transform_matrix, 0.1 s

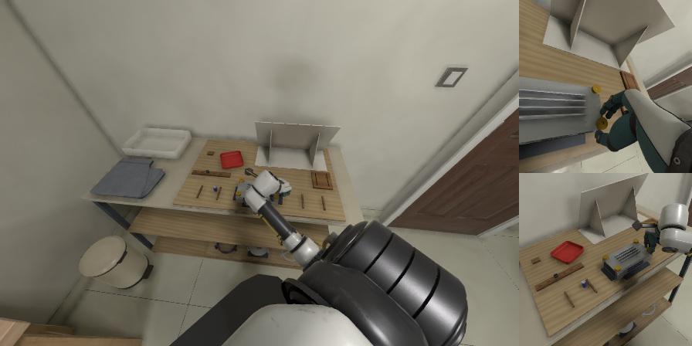R 376 -414 81, 1 0 -100, 19 -98 0, 31, tips 15 24 124, 24 70 125, 6 70 126, -10 41 66, -22 39 60. Base. Head -39 45. Camera 56 -55 719, 54 -44 -72, -63 -78 0
matrix: 0.981 0.193 0.011 0.376 0.193 -0.981 0.005 -0.414 0.012 -0.003 -1.000 0.081; gripper: 0.031; thumb: 0.015 0.024 0.124; index: 0.024 0.070 0.125; middle: 0.006 0.070 0.126; ring: -0.010 0.041 0.066; little: -0.022 0.039 0.060
base: 0.000 0.000 0.000
head: -0.681 0.792

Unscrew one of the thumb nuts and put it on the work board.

matrix: 0.985 -0.172 -0.001 0.376 -0.172 -0.985 0.002 -0.413 -0.001 -0.002 -1.000 0.080; little: -0.021 0.039 0.060
